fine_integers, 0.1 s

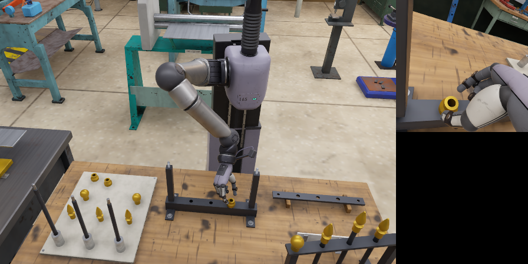R 469 -113 64, 29 31 -91, 73 -69 0, 22, tips 12 15 104, 13 64 105, 5 37 62, -8 34 55. Base. Camera 1177 -276 906, -79 6 -61, 7 100 0
46882,-11341,6410,-26735,-11530,-5976,2239,1247,1525,10442,1299,6358,10537,483,3690,6208,-821,3386,5528,0,0,0

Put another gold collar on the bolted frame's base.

46427,-12369,9144,-27697,-9711,-6185,2279,1269,1575,10445,1294,6367,10535,477,3696,6224,-797,3388,5510,3,0,0
